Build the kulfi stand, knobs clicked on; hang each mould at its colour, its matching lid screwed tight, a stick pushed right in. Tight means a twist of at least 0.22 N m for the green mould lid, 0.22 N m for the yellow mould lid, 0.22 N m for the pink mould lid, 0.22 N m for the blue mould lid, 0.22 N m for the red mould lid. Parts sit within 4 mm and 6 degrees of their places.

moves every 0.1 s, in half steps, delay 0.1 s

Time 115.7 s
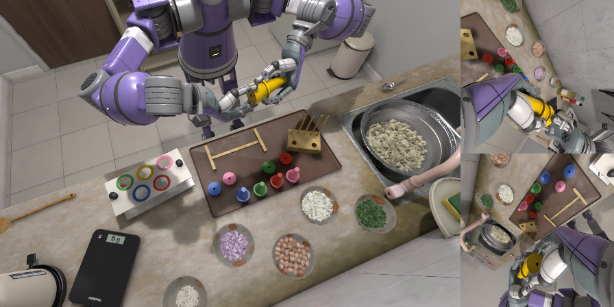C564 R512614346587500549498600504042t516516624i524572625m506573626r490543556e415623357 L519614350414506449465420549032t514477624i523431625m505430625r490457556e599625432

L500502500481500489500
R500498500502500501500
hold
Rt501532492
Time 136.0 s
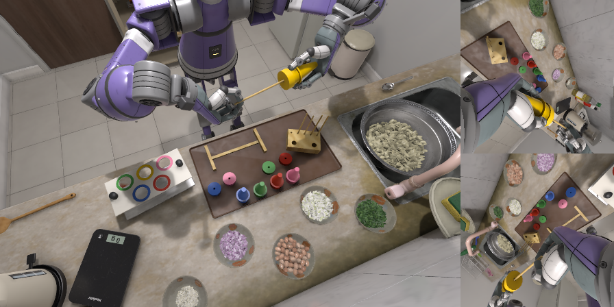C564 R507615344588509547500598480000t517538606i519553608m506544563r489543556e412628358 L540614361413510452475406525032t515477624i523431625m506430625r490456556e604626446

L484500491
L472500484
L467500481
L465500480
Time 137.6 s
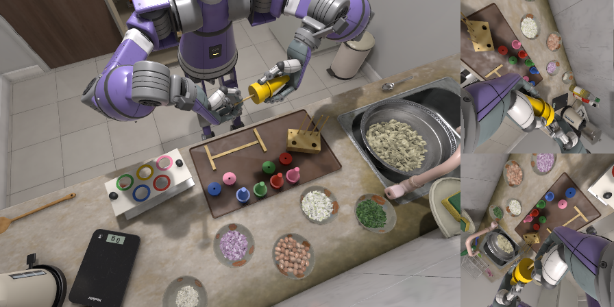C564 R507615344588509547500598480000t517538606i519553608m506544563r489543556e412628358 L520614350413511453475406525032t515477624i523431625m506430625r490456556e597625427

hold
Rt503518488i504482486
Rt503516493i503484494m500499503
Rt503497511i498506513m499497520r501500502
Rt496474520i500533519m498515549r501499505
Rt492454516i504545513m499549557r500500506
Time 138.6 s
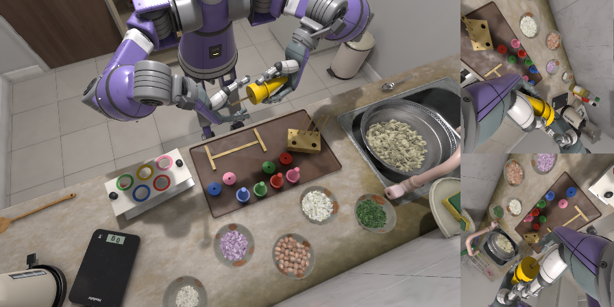C564 R507615344588509547500598480093t516492624i523603625m506596626r490540565e412628358 L519613350412510453475406525032t515477624i523431625m506430625r490456556e596625426

hold
Rt500505501i500497501m500498500
R502500501t500511501i500489501m500489499
R503500502501500498500t500516501i500488501
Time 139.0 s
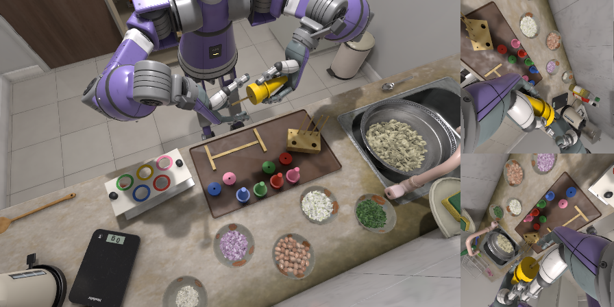C564 R507615344588509547500598480096t515491624i523603625m506603626r490540566e412628358 L519613350412510453475406525032t515477624i523431625m506430625r490456556e596625426

R506500501t500513500i500490499m500489500
R506500501502498497500t500511500i500490500m500488501
Rt500506500i500496500m500495500
R503500502501500498500i500495500m500495500
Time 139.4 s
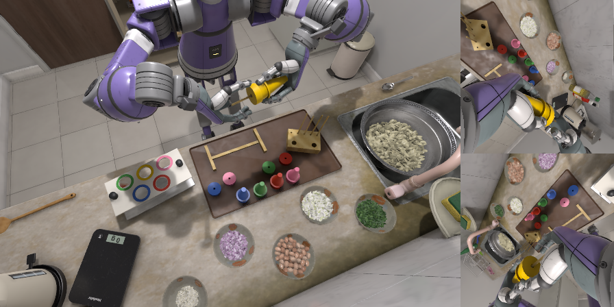C564 R509615344587507548502598481064t515508624i523588626m506587626r490540566e413629358 L519614350412510453475406525032t515477624i523431625m506430625r490456556e596625426

R505500503501500498500t500506500i500498500
R505500503502500497500t500501500i501500500m500499500
R506500501502498497500t500503500i500498500m500498500
R506500501t500498500i500498500
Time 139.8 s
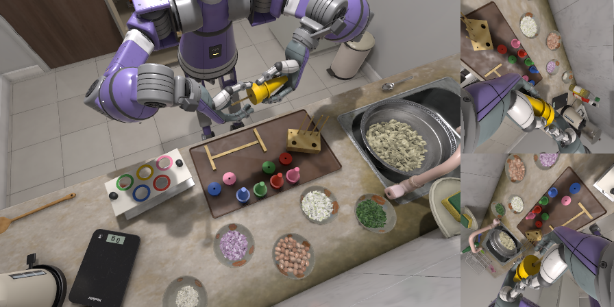C564 R509614345588505548504598482058t515512624i524586626m506585625r490540566e413630358 L519614350412510453475406525032t515477624i523431625m506430625r490456556e596625426

R506502501501500498500t500498500
R503500502502500497500
R503500502
R503500502501498498500
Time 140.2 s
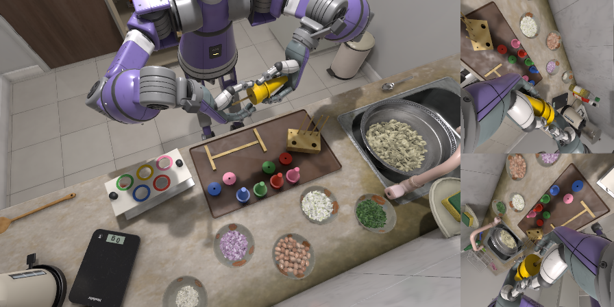C564 R511614345587503549506598483058t515511624i523584626m506584625r490540566e414631358 L519614350412510453475406525032t515477624i523431625m506430625r490456556e596625426

R506500501
R506500501502500497500t500501500i500499500m500498500
Rt500505500i500495500m500495500
R503500502501500498500m500495500
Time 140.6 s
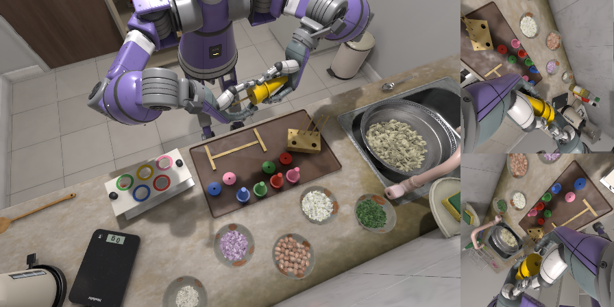C564 R512614346587501549508598484057t515511624i523583626m506582625r490540566e415631358 L519614350412510453475406525032t515477624i523431625m506430625r490456556e596625426

Rt500504500i500495500m500495500
Rt500499500i500495500m500495500
Ri500495500m500495500
Ri500495500m500495500
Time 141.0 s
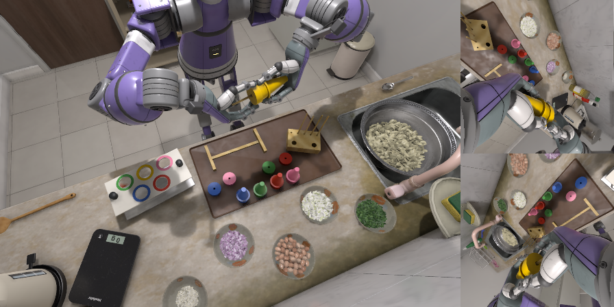C564 R512614346587501549508598484047t515514624i523576626m506576626r490540566e415631358 L519614350412510453475406525032t515477624i523431625m506430625r490456556e596625426

Ri500494500m500500499
Rt500503499i500498499m500498499
Rt501516498i499493498m500492498r500500498
Rt502528495i499488497m500487497r500500497
R500500500t503532492i498484496m500485495r500500497 Lt503465488i498517495m499519492
Rt502531493m500485495r500500497 L502500501t501485496i499507498m500508497
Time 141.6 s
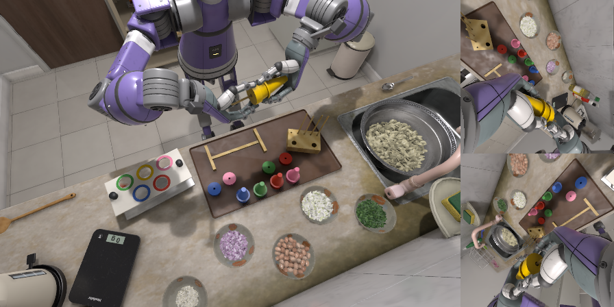C564 R512614346587501549508598484043t515515624i524573625m506574625r490540564e415632358 L519613350412510453475406525032t515477624i523431625m506430625r490456556e596625426

Rt502532492i498483496m500483494r500500497 Lt500501500i500499500m501500500
Rr500500497 Lt500501500i500499500m501499500
Rr500500497 Lt500501500i500499500m500499500
Lt500501500i500498500m500499500
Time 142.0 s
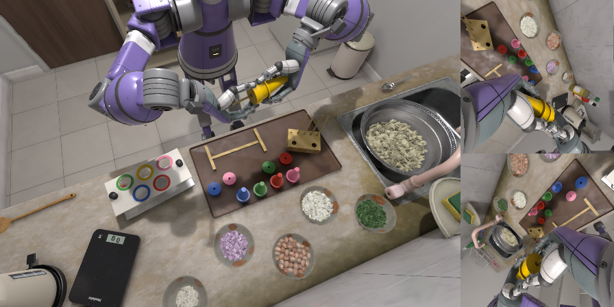C564 R512614346587501549508598484042t515515624i524572625m507573625r490540561e415632358 L519613350412510453475406525037t515480624i524429625m506428625r490456556e596625426

Rt503533492m499484495r500501497 Lt500503500i499496500m500496500
L502500501t501509500i499489500m500489500r500502504
Lt501511500i500487500m500485500r500501505
Rr500501499 Lt500507500i500492500m500491500r500501505
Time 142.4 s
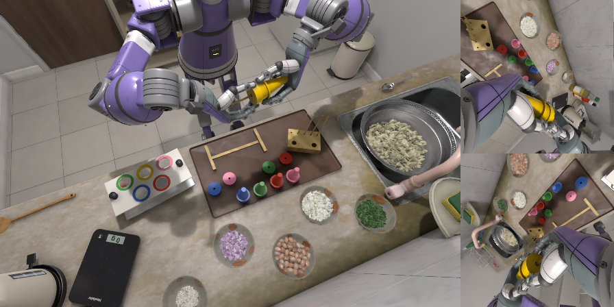C564 R512614346587501549508598484042t515515624i524572625m506573625r490541557e415632358 L519613350412510453475406525046t515484624i523424626m506423625r490457557e596625426

L500500500t500503500m500498500r500501505
R495500497 L503500502m500502500r500501504
R488500493 L510500506r500501504
R476500486 L523500513
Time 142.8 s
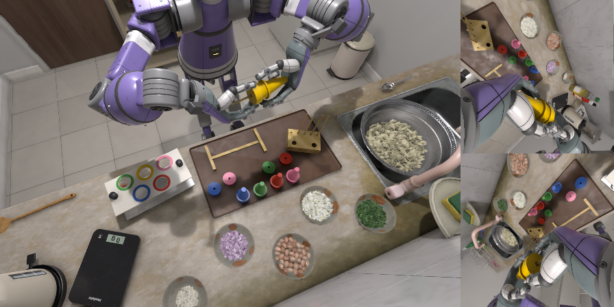C564 R512614346587501549508598484042t515515624i524572625m506573625r490542556e415632358 L520613350412510453475406525061t515491624i523416626m506415625r490459564e596625426

R464500479 L536502518499500497500e517498535
R448506475493500500500 L538510515497504494500e517500535
R434514474486500501500 L534524506494508490500
R424526475472500505500 L515544486491514479500
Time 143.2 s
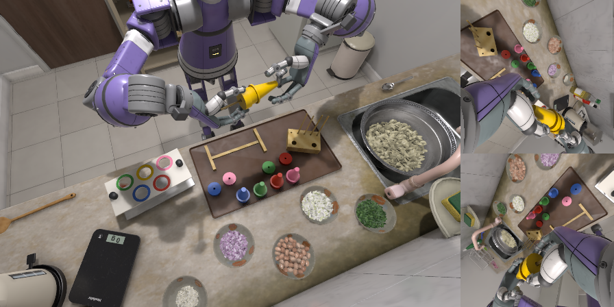C564 R504615341587502549508598482042t515515624i524572625m506573625r490542556e410631360 L526614353412512454473407526061t515491624i523416626m506415625r490459566e599625433

R418532478459500507500 L498556464487520470500
R414542481452500512500 L483570449485526462500
R412544484445498515500 L476578442484530456500
R411546486442494520500t504533491r500501500 L470580439484534452500
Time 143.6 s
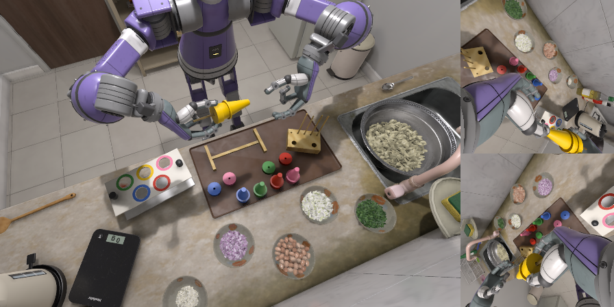C564 R486623336587520546503590456042t515515624i524572625m506573625r490542556e396633367 L527627347410527465460417539061t515491624i523416626m506415625r490459566e597628429

R410548488444490525500 L469580438483534449500
R413548487446486529500 L470578439484534447500
R413548487446484534500 L469576441485536445500
R415546488449480537500 L470572444488536445500
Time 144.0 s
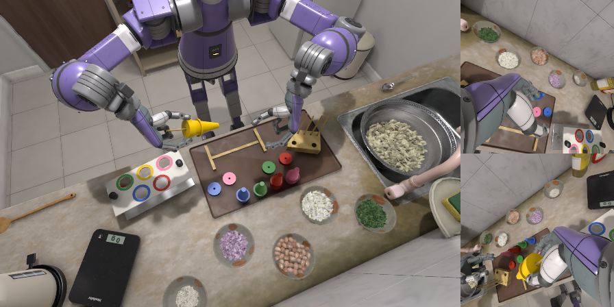C564 R467634333577552537494564423042t515516624i524572625m506573625r490543556e381631378 L521645335419556483447441560061t515491624i523416626m506415625r490459566e589630416

R416546489453478542500 L469570445489538443500
R419548488456476544500 L469568445489538443500
R424546488461474544500 L470564448488536445500
R425546489464472546500 L470564453491536444500
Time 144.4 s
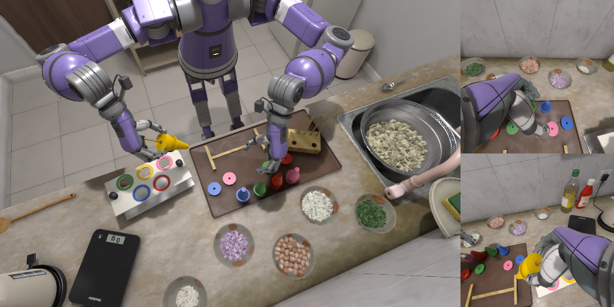C564 R448646330552583523494530405042t516516624i524572625m506573625r490543556e372626390 L516662323445584497448469580061t515491624i523416626m506415625r490459566e576629403

R430544490466470547500 L470562455490536446500
R434542490471472546500 L471558458490534448500
R447536492478476538500 L477548464493528457500
R459526495483482529500 L483536474496520467500
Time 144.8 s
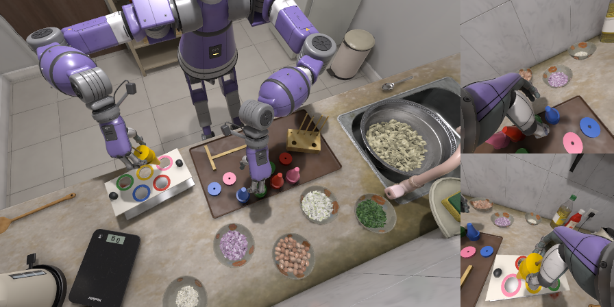C564 R431656327517598507509506401042t516516624i524572625m506573625r490543556e366621399 L511676314482598501464492593061t515491624i523416626m506415625r490459566e561628394

R474516497489490519500 L490522485496512479500
R489508498495496509500 L495512493497508489500
R497504501
R500500500500500500500
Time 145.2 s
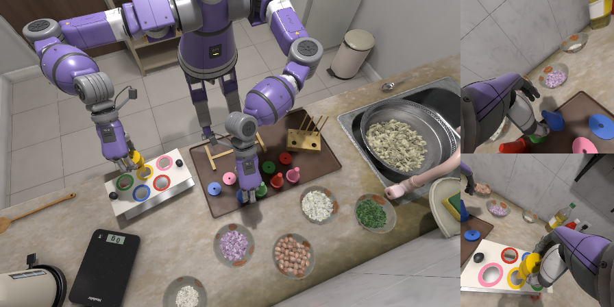C564 R424660326501600499518499402042t516516624i524572625m506573625r490543556e365618403 L509682310500600499475501597061t515491624i523416626m506415625r490459566e553628391

hold
hold
R500502500t502532491 L500506500
R500508500 L500514500
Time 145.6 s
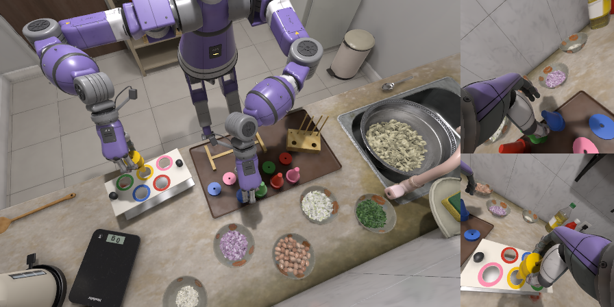C564 R424660326500600499518499402042t516516624i524572625m506573625r490543556e365618403 L509682310500600499475501597061t515491624i523416626m506415625r490459566e553628391

R500518500 L500526500
R500526500499500502500 L498538499
R500536500 L498550499500498500500
R500544500498500499500 L500558500
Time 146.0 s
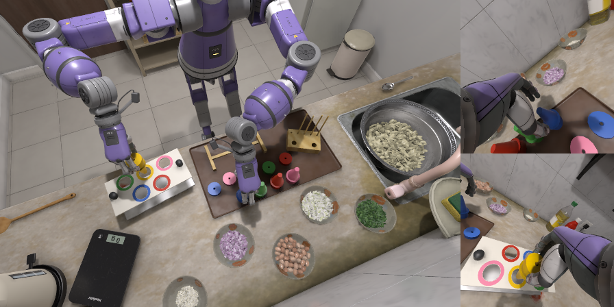C564 R424665326500600499518499402042t516516624i524572625m506573625r490543556e365618403 L509688310500600499475501597061t515491624i523416626m506415625r490459566e553631391

R498546499498500499500 L499560502
R498546499 L500558500t500498500i501501500m500502500
R500542500 L500550500500500500500t500494500i501504500m500505500
R500536500 L500540500i500504500m500505500
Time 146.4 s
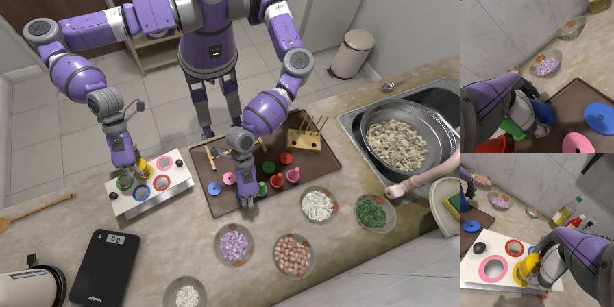C564 R424675326500600498518498402042t516516624i524572625m506573625r490543556e365618403 L509701310500600500474500597059t515491624i524416626m506416625r490459566e550638391

R500528500 L499524502t500495500i500505500m500505500
R500522500t501528494i498486497m500486496 L500512500t500496500i500505500m500505500
R500510500t500512498i499494499m500494498 L500502500500500500500t500496500i500505500m500505500
Rt500499500i500501500m500501500 L500500500t500496500i500505500m500505500
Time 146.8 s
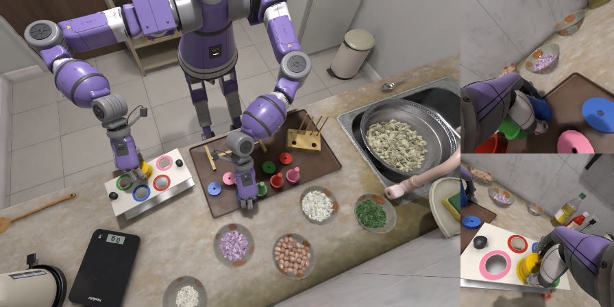C564 R424680326500600498518498402042t515516624i524572625m506573625r490543556e365620402 L509706310500600500474500597046t515484624i524422626m506423625r490459566e549641392

Ri500501500 Lt500496500i500505500m500505500
Rt500499500i500502500m500502500 Lt500496500i500506500m500505500
Rt500499500i500502500m500502500 Lt500501500i500506500m500501500
Rt500497500i500505500m500504500 Lt500498500i500502500m500502500
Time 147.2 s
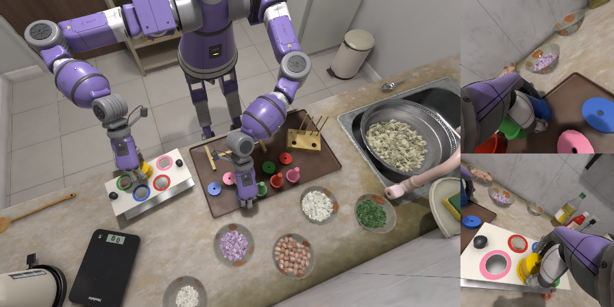C564 R424680326500600498518498402047t515513624i524575625m506575625r490543556e365620402 L509706310500600500474500597039t515482624i524428626m506428626r490459566e549641392

Rt500493500i500509500m500509500r500498504 Lt501485497i499506498m500507497r500500498
Rt500496500r500499505 Lt502472493i498511497m500512496r500500497
Rt500499500r500499505 Lt502472493i498512497m500512496
Rr500499505 Li499513497m499514496r500500497
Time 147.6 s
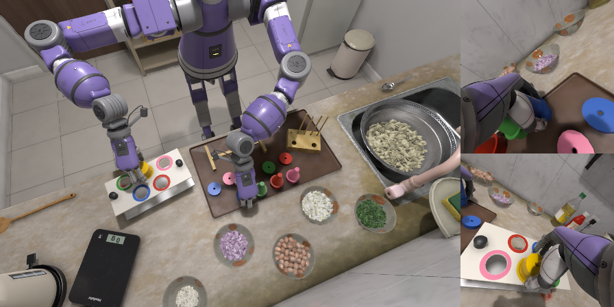C564 R424680326500600498518498402060t515508624i524583625m506584625r490542560e365620402 L509706310500600500474500597034t515479624i524430625m506429625r490459564e549641392

Rr500499505 Lt502474493i499514496m499514495r500500497
Lm499515495
Lt502473492i498514496r500500497
Lt502472492
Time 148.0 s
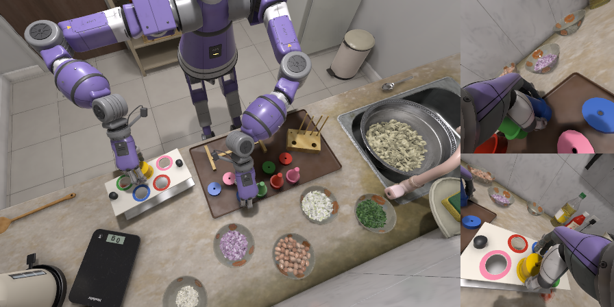C564 R424680326500600498518498402060t515509624i524584625m506585625r490541566e365620402 L509706310500600500474500597033t515478624i524430625m506429625r490459560e549641392

Lt502471491i498514496r500499497
Li498515496m500515494
Lt503470491m500516494r500499498
hold
hold
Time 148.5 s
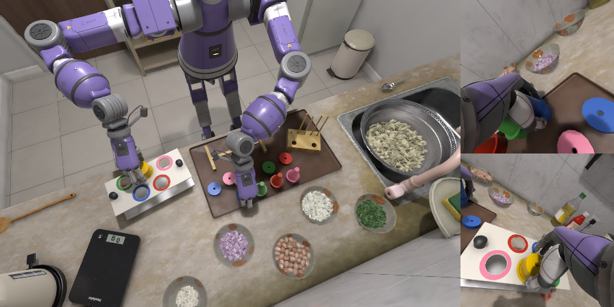C564 R424680326500600498518498402060t515509624i524584625m506585625r490541566e365620402 L509706310500600500474500597033t515478624i524430625m506429625r490458557e549641392

R500496500 L500494500r500499499
R500488500 L500486500
R500472500 L500472500501498503500
R500458500 L501458503501496505500
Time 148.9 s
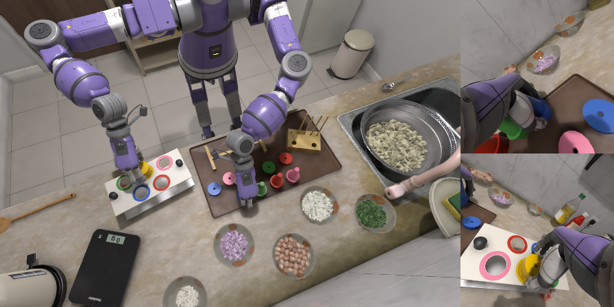C564 R424679326500600498518498402060t515509624i524584625m506585625r490541566e365619403 L509704310500600500474500597033t515478624i524430625m506429625r490457556e549640391

R504450500 L505448507504488514500
R510448499500498500500t500499500i500502500m500501500 L506442513506480522500
R528458495500494500500t500498500m500502500 L511440518509470533500
R545476494500490500500i500502500 L514440524513464542500
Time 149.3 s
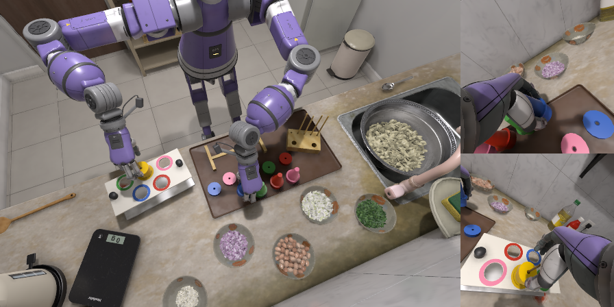C564 R425668325500600498519498402061t515509624i524585625m506585625r490541566e365618403 L509692312487599502463493593033t515478624i524430625m506429625r490457556e554635392

R566500489500486500500t500499500 L515444527514460547500
R584518486502484501500e538558434 L516444528516456548500
R596530486502482501500 L515446530517458547500
R601532484500480500500 L513442530517458547500
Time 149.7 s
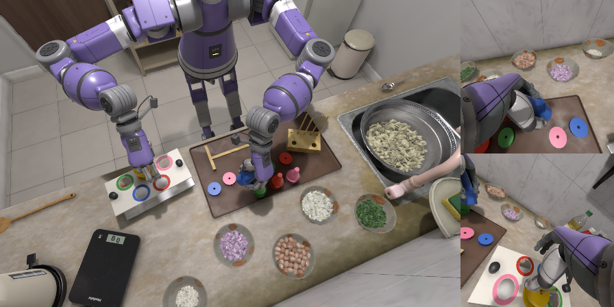C564 R441669323500600499530499405064t515507624i524586625m506586625r490541566e370628392 L511679318453588503443467576033t515478624i524430625m506429625r490457556e564633396

R598536487500480500500 L513442530520458546500
R600536486500478500500 L513440533522458547500
R596538486500480500500 L513442533524460546500
R593544487500480500500 L512440535526458547500
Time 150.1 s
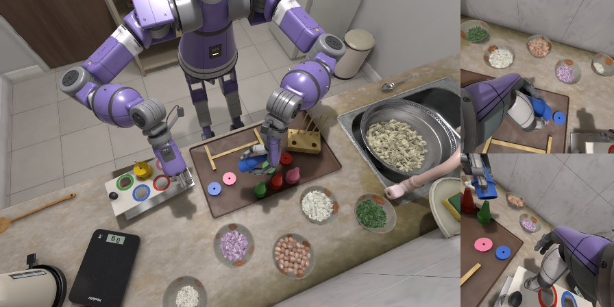C564 R463676320500600499545499410064t515507624i524586625m506586625r490541566e384641378 L513665325426567494440437550033t515478624i524430625m506429625r490457556e573633401

R579554490500480500500 L511436536526460547500
R565564491500480500500 L510436538527462545500
R548570493500482500500 L510434538531464546500
R533570496500484500500e523524497 L510430538534464545500
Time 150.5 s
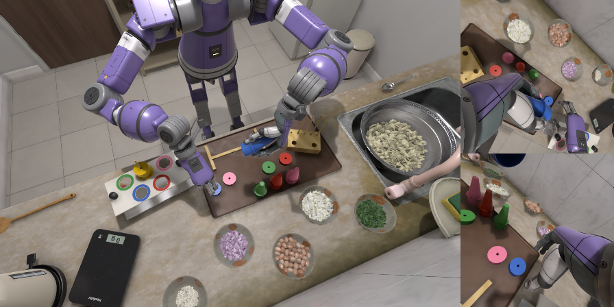C564 R479689317500600500557500418064t515507624i524586625m506586625r490541566e397650371 L515651332411540480456412518033t515478624i524430625m506429625r490457556e580634407

R520554498500490500500 L509428540535468543500
R510534499500494500500 L508422542537470544500
R504518500 L510418543540472543500
R500506500498498499500 L509416544542474543500
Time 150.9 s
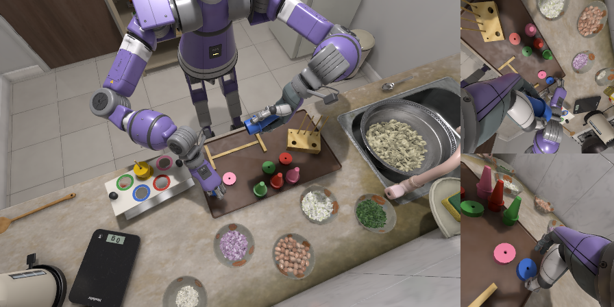C564 R483699317499600500563501422064t515507624i524586625m506586625r490541566e401654371 L517633340408518465487402485033t515478624i524430625m506429625r490457556e586633413

L508420542541478537500
L507430536535482532500
R500500500 L504450525527488522500
L504468516517494514500
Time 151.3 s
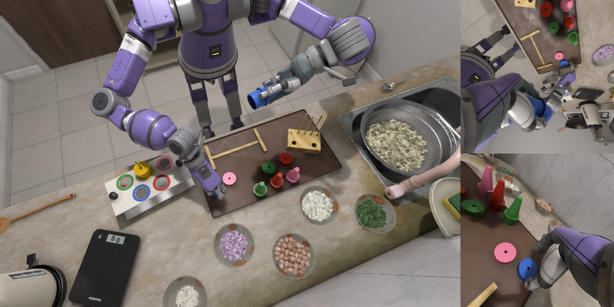C564 R483699317500600499564500423064t515507624i524586625m506586625r490541566e401654371 L519617348412506453516411458033t515478624i524430625m506429625r490457556e589631416

L502482508508498507500
hold
hold
hold
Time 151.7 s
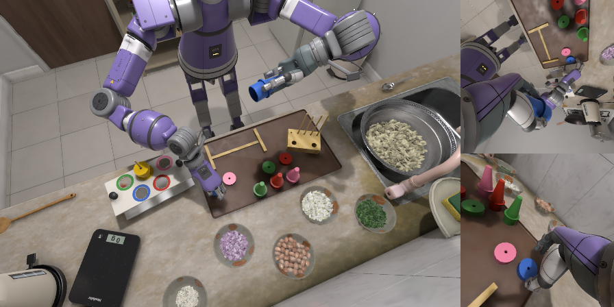C564 R483699317500600500564500423064t515507624i524586625m506586625r490541566e401654371 L519613350412505452521414454033t515478624i524430625m506429625r490457556e590629417

R500506500
R500514500
R500524500503500499500
R500530500t500503500i500497500m500497500
R500536500t500505500i500495500m500495500
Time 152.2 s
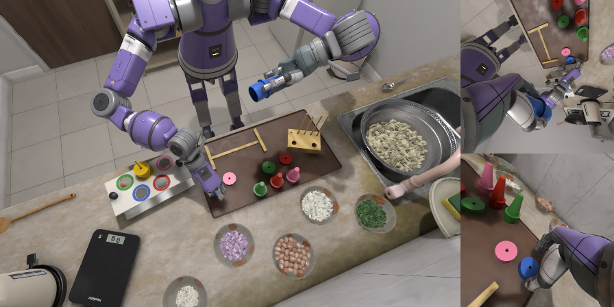C564 R483702317500600500564500423064t515507624i524586625m506586625r490541566e401656371 L519614350412505452521414454033t515478624i524430625m506429625r490457556e590629417

R498534499t500505500i500495500
R500520500t500505500i500495500m500495500
Rt500504500i500495500m501495500
Rt500504500i500495500m501495500
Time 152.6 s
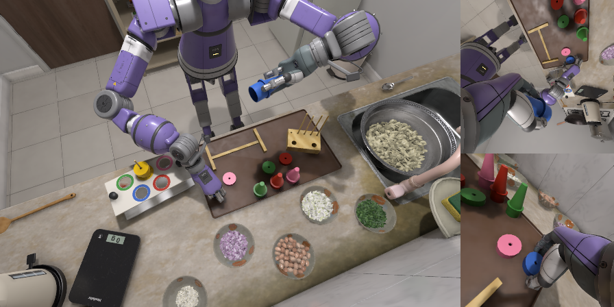C564 R483709317500600501564501423053t515512624i524580625m506581625r490541566e402658373 L519614350412505452521414454033t515478624i524430625m506429625r490457556e590629417

Rt500504500i500495500m500495500
Rt500504500i500495500m500495500
Rt500501500i499499500m500499500
Rt501513498i499495499m500495498r500500499
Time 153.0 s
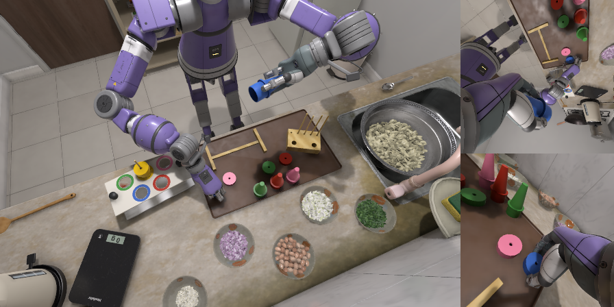C564 R483709317500600501564501423045t515515625i524575626m506575626r490541566e402658373 L519614350412505452521414454033t515478624i524430625m506429625r490457556e590629417

Rt502525495i499489498m499490497r500500497
Rt502532491i499485496m499486495
Rt502531492r500500497
Rt502531491i498483496m500484495r500500497
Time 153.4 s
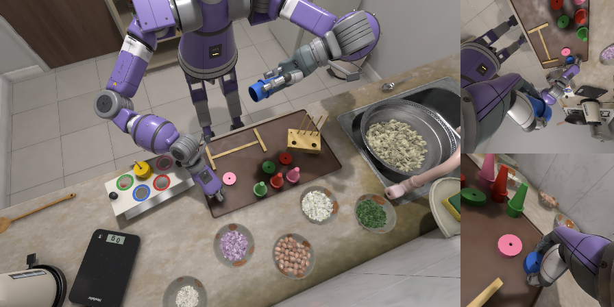C564 R483709317500600501564501423042t515518624i524575625m506575625r490541563e402658373 L519614350412505452521414454033t515478624i524430625m506429625r490457556e590629417

hold
Rr500500497
R500494500 L500500500503500502500
R500484500r500501497 L500500500507500504500
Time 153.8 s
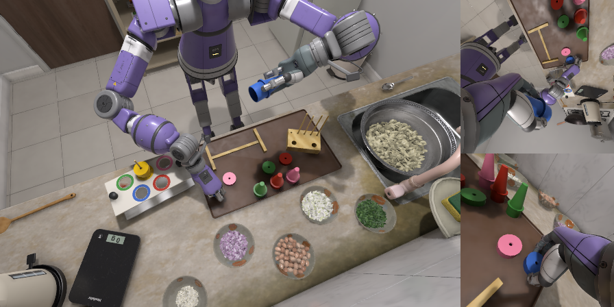C564 R483709317500600501564501423042t515518624i524574625m506575625r490541559e402658373 L519614350412505452521414454033t515478624i524430625m506429625r490457556e590629417

R500468500501502498500 L500500500514500508500
R501454503504502493500 L500500500521500512500
R503436506508504486500r500501498 L500502500526500515500
R506420510513506477500 L501502498529500517500
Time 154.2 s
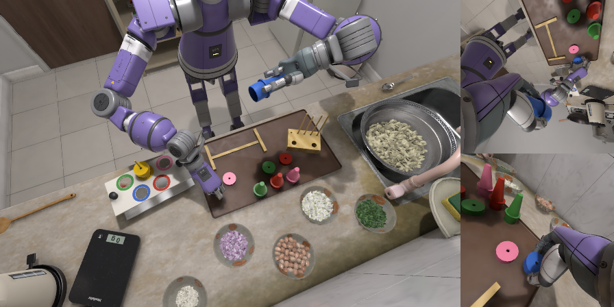C564 R483701318504600502563500422042t515518624i524574625m506575625r490542557e401656372 L519613350412504453526422444033t515478624i524430625m506429625r490457556e589630416

R508408514519508467500e474470501 L501500498531500518500
R511404518524510458500 L500500500531500518500
R511402520529510454500 L500502500531500518500
R513404521529510454500 L500502500530500520500
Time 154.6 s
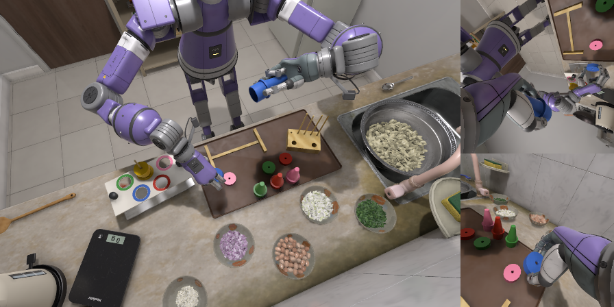C564 R486681321529594516557496418042t515518624i524574625m506575625r490543556e395650372 L519614350411503454536441428033t515478624i524430625m506429625r490457556e587632414

R513402521531508453500 L500500500530500520500
R513404521531508453500 L498500499531500518500
R513406521531508453500 L498500499531500518500
R515408522530506455500 L500500500529500517500
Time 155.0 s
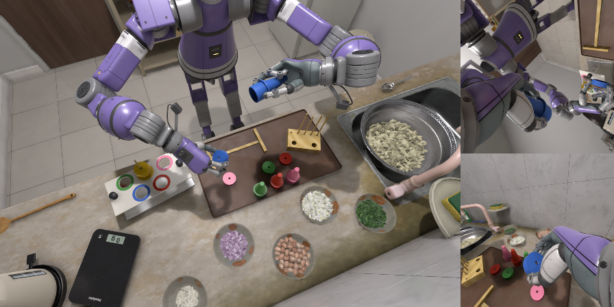C564 R490659327560573532550497413042t515518624i524574625m506575625r490543556e391648375 L519614350411502454542465416033t515478624i524430625m506429625r490457556e586635413

R515406522532504456500 L502502501531500518500
R515410522531502458500e498500503 L500502500531500518500
R517410523531500458500e502502501 L500500500531500518500
R518408524534500457500 L500500500531500518500
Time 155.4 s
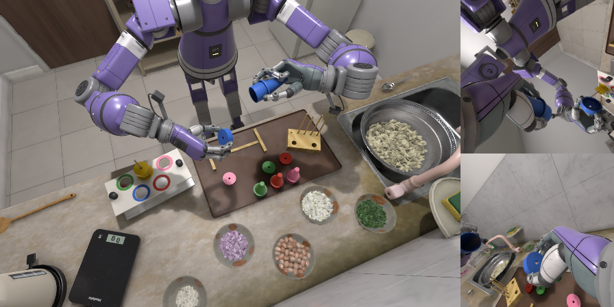C564 R494637332580541543547501412042t515518624i524574625m506575625r490543556e390649376 L519614350411501454545491411033t515478624i524430625m506429625r490457556e585638413

R521416524532498461500 L500502500529500517500
R522424522526498467500 L500502500528500519500
R522440522522498473500 L500500500530500520500
R521458519515498481500 L500500500531500518500
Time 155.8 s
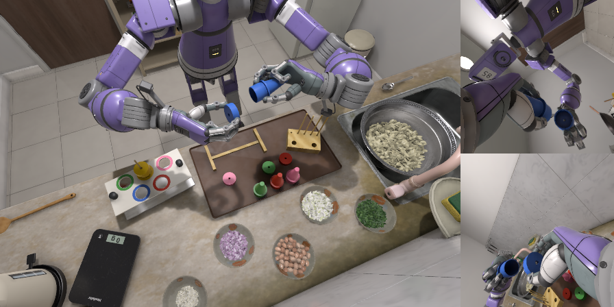C564 R499619337587508549549508413042t515518624i524574625m506575625r490543556e392650375 L519614350411499455545518412033t515478624i524430625m506429625r490457556e584642414

R515476513509498489500 L500500500531500518500
R512490507 L500502500531500518500
L500502500531500518500
R502500501 L500500500531500518500
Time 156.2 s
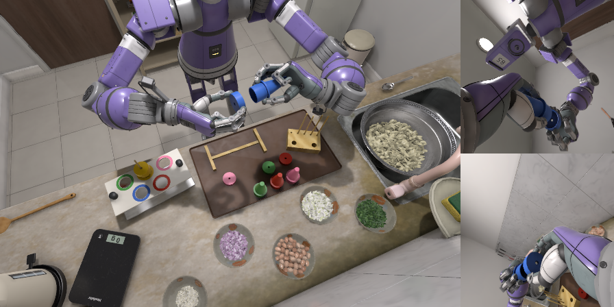C564 R502614340586499551551509414042t515518624i524574625m506575625r490543556e395651374 L519614350411498454541544420033t515478624i524430625m506429625r490457556e584647416

L500500500531500518500
L499500502528500519500
L500500500525500517500
L500500500523500513500
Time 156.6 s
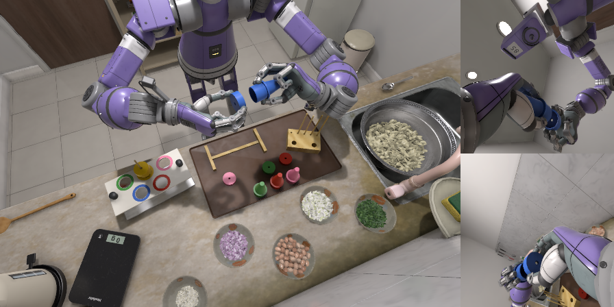C564 R502614340586499551550509414042t515518624i524574625m506575625r490543556e395651373 L519614350411497454533566432033t515478624i524430625m506429625r490457556e585652420

L500500500516500509500
L500502500510500506500
hold
L500500500
